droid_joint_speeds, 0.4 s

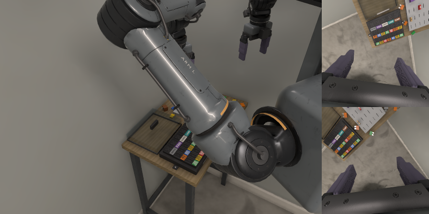R joints 139 27 -124 104 -72 39 -20, 470 -171 469, 0 0 -100, 0 -100 0, 94. L joints 141 27 -126 105 -69 41 -19, 470 170 470, 0 0 -100, 0 -100 0, 94. Torso joints 656. Base. Camera -190 503 948, 72 -28 -64, -42 -91 -7

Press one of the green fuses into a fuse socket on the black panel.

[0.00, 0.00, 0.00, 0.00, 0.01, 0.00, 0.00, 0.00, 0.00, 0.00, 0.00, 0.00, 0.01, 0.00, 0.00, 0.00, -0.090, 0.000, 0.000, 0.000]
